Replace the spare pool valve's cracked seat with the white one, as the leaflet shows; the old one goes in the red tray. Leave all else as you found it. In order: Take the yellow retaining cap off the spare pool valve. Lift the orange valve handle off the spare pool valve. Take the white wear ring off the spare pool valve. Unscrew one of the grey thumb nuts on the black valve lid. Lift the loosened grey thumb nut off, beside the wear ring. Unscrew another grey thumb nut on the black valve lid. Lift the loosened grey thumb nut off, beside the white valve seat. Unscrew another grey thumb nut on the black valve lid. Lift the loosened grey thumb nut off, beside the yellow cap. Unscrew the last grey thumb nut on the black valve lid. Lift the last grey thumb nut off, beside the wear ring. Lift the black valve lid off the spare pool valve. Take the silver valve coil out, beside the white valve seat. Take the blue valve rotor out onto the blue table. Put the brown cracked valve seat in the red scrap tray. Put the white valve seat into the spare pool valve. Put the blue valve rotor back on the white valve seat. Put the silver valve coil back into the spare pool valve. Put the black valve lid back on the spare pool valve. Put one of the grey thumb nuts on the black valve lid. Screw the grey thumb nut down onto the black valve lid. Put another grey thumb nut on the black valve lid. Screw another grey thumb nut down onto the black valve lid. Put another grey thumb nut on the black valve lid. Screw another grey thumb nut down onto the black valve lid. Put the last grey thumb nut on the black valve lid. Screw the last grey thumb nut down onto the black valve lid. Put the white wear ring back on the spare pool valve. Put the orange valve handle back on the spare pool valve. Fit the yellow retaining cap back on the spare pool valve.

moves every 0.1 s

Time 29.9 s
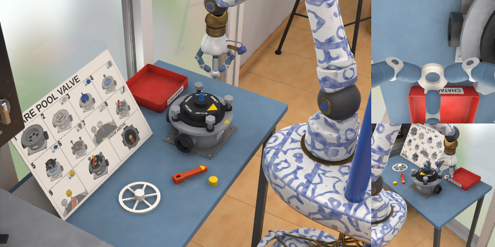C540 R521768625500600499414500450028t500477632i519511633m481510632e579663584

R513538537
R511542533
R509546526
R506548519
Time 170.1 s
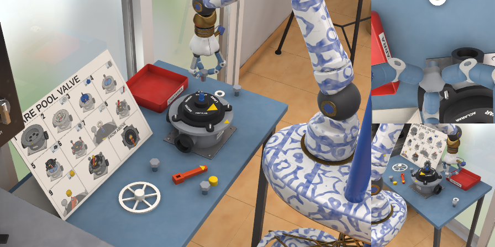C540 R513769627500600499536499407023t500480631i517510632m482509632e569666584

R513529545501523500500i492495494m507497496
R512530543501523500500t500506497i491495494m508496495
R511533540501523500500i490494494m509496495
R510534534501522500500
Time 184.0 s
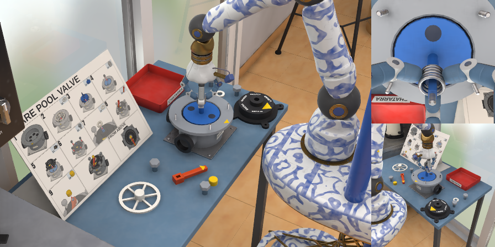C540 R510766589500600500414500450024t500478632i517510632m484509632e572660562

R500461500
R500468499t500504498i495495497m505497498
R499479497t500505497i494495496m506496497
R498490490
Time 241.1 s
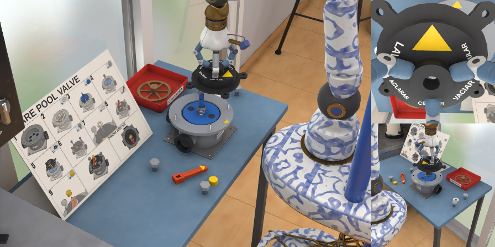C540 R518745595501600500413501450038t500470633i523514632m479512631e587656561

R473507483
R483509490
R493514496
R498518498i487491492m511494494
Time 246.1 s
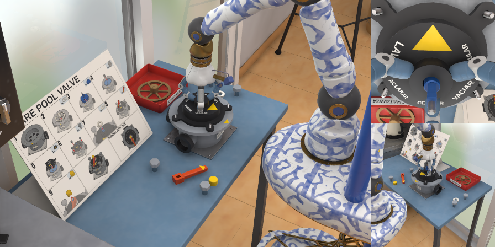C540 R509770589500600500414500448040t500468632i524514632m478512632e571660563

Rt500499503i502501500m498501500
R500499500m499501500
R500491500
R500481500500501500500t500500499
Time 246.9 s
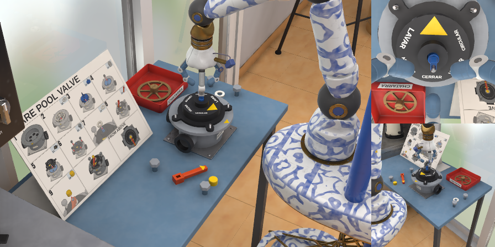C540 R510755590500600500415500447041t500470633i525514632m477513632e578658562

R508492512500486499500t500503499i500499500m500501501
R514499521500479499500t500501500i501501501m497502501
R520508531500475500500m496502502
R524516538500472500500
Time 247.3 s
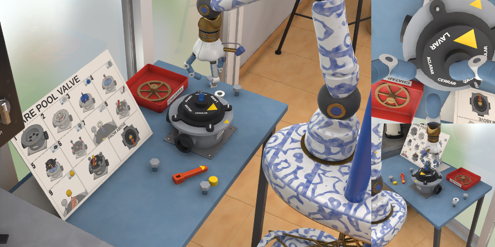C540 R517757601500600500437500422040t500472632i524514632m476514632e580657564

R526522541500471500500
R526524540500472500500
R526526540500471500500
R526527540501471500500
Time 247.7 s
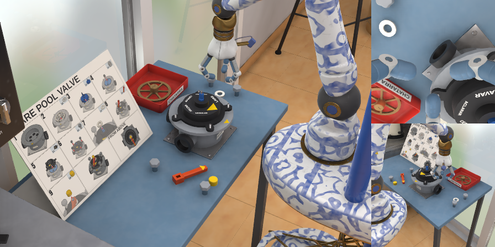C540 R527768619500600499476499403040t500472632i524514633m476514633e577659571

R526529539501471500500
R525529537501471500500
R523530536501472500500
R520529532501475500500
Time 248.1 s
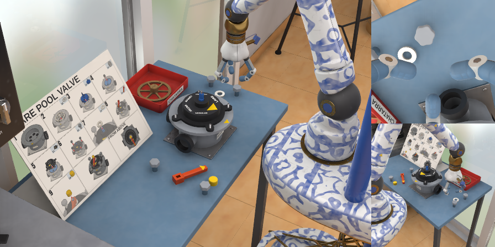C540 R538781635500600499517499402040t500472632i524514633m476514633e574664583

R515523523501482500500
R509516514501488500500e501508517
R504508506e502504510
Re501501503
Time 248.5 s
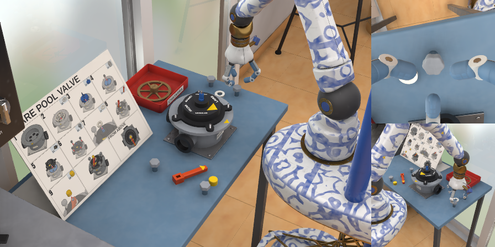C540 R541787640500600500532500405040t500472632i524514633m476514633e574668591

R500500500
hold
R500501500
R500505499
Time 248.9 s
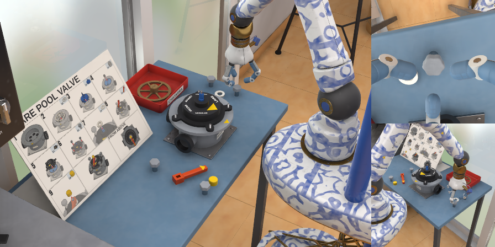C540 R541787640500600500532500405040t500472632i524514633m476514633e574668592

R500511499e499504507
R500514500500501499500e501506511
R500514500t500504500i498498500m502499500e501506512
R500512499t500506500i496497500m504498500e501505510
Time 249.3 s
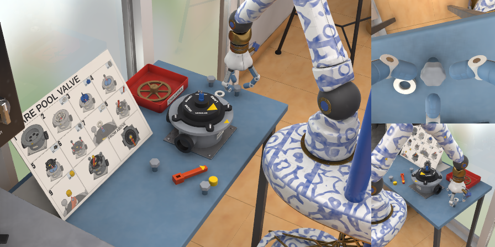C540 R541793640501600500531500405038t500474632i524513633m476514633e574670596

R500509499m504498500e501504507
Rt500503500i496498500m504498500
Rt500502500i496498500m504497500
R500500500t500502500i496498500m504497500
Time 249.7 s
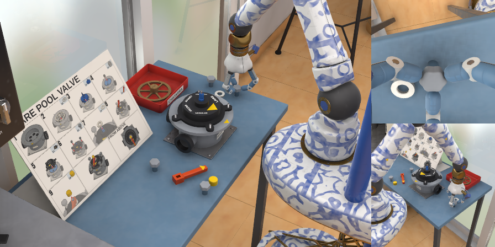C540 R541795640500600500531500405028t500478633i519511633m481511633e574671597

Rt500503500i496498500m504497500
Rt500500499i498499499m502499499
Rt500503497i494497496m506497496
Rt500506496i490494493m509495493
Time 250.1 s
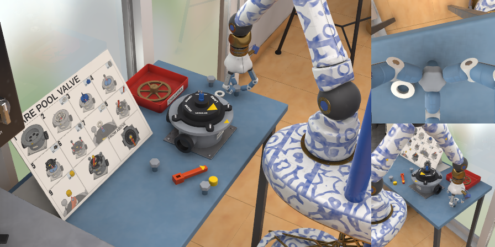C540 R541795640500600500531500405025t500479632i517510632m483509632e574671597

Rt500507496i490494493m510495493
R500498500
R500492500m509496495
R500486498500499501500
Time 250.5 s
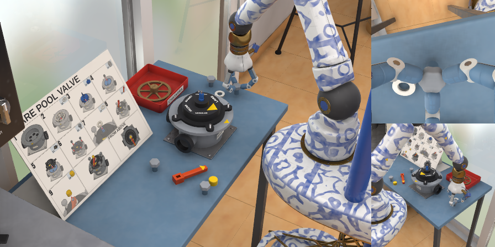C540 R541793640500600500531500405024t500479631i517510631m483509631e574670597

R498479491500497501500
R495473483500494500500
R493470472499491499500
R492470464499490500500
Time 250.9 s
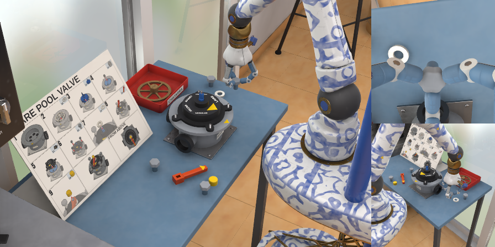C540 R539781631500600500541500409024t500479631i517510631m483509631e579664588

R491472460500489500500
R490473458500489500500
R490475457499489500500
R490477456499489500500
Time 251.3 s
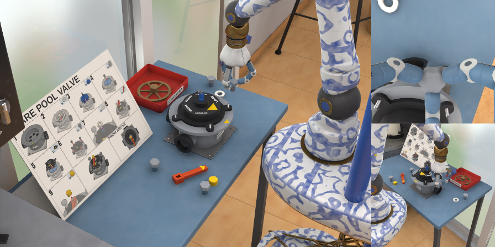C540 R535769612500600501555501417024t500479631i517510631m483509631e585658573

R490479456499489500500
R490482459499490499500
R492487467499491499500
R494492475499493500500
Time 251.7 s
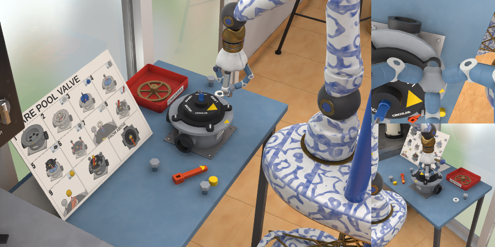C540 R532763596500600501567501425024t500479631i517510631m483509631e591655563

R496499485499496500500
R498506494499498500500i492493495
R499509499
R500509500
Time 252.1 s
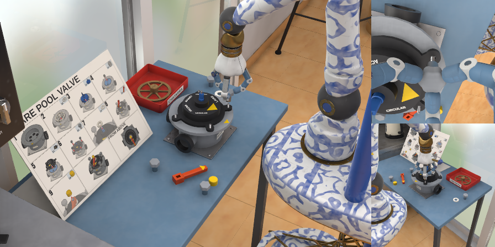C540 R531765593500600500569500427024t500479631i517509632m483509631e590655562

hold
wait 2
R500500500
hold
R500501500
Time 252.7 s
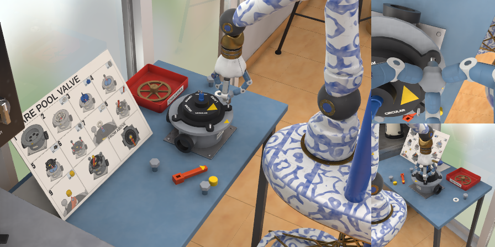C540 R531766593500600500569500427024t500479631i517509632m483509631e590655563

R500503501
R500504501
R500504500
R501504500
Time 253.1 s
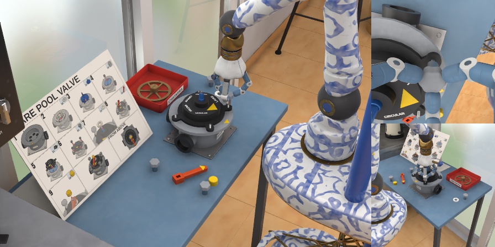C540 R531768593500600500569500427024t500479631i517509632m483509631e589656564

R501505500
R500505500
R500504500
R500504500
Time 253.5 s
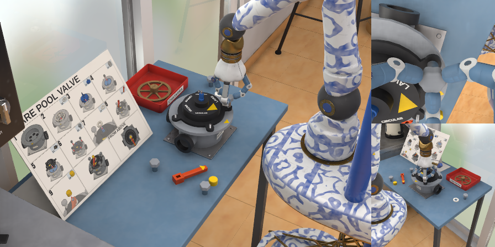C540 R531770593500600500569500427024t500479631i517509632m483509631e588656565

hold
R500500500i491494494m508494495
hold
R500500501
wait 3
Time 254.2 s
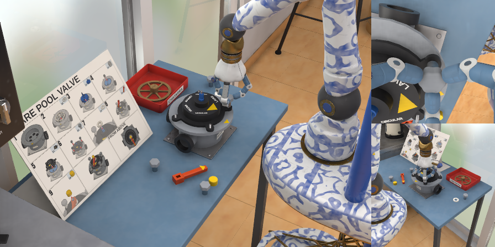C540 R531770593500600500569500427024t500479631i517509631m483509631e588656565

R500501501500524500500
R500501501500548500500
R500501501500557500500
R500501501500558500500
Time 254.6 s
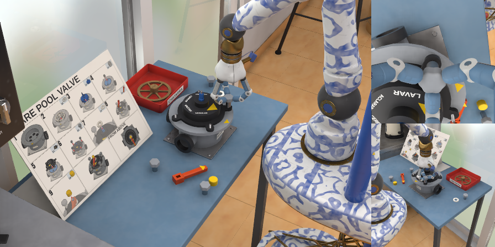C540 R531770593500600500509500400024t500479631i517509631m483509631e588656565

R501501501500558500500
R501501501500559500500
R501501501500558500500
R501501501500558500500
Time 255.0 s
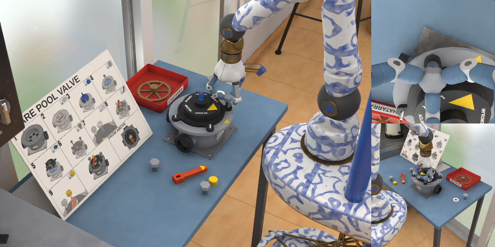C540 R531770593500600500429500429024t500479631i517510631m483509631e587656564

R501501501500558500500
R501501501500559500500
R501501500500559500500
R501501500500559500500
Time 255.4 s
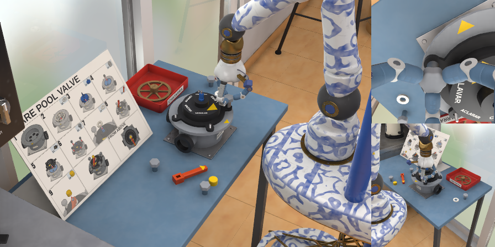C540 R531770593500600500400500509024t500479631i517510631m483509631e587656564

R501501500500559500500
R501501500500558500500
R501501500500558500500
R501501500500559500500
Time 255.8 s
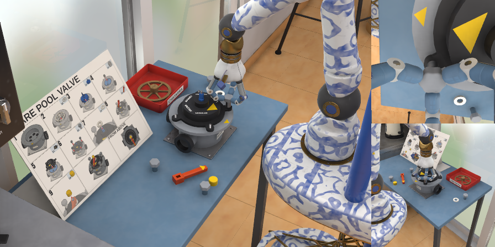C540 R531770594500600500443500582024t500479631i517509631m483509631e587656564

R501501499500558500500
R501500499500558500500
R501500499500558500500
R501501499501558500500
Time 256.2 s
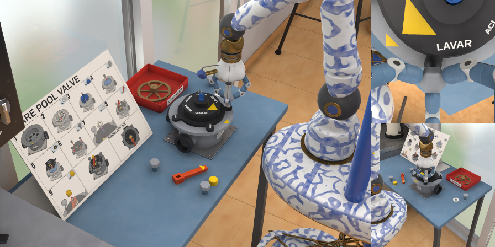C540 R531770594500600500525500597024t500479631i517509631m483509631e587656563

R500500499501558500500
R500500499500558500500
R500500500500558500500
R500500500500558500500
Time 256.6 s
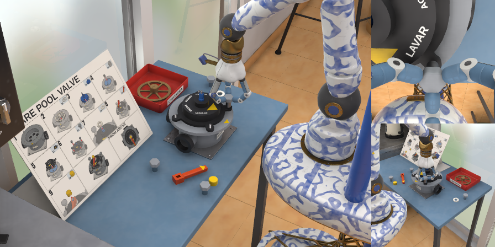C540 R531770593500600500591500542024t500479631i517509631m483509631e586656563

R500500500501558500500
R500500500501553500500
R500499500500534500500
R500497500
